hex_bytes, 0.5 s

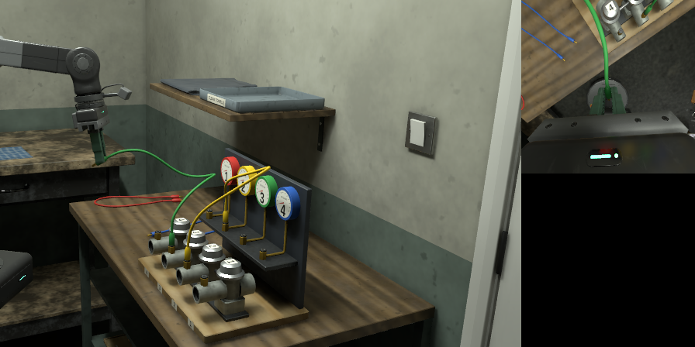R -367 373 1427, 17 98 -5, 0 -5 -100, 11. Base. Camera 648, 1 27 96, 100 -5 0

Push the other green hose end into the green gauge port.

80B800812800800800FFF800800800
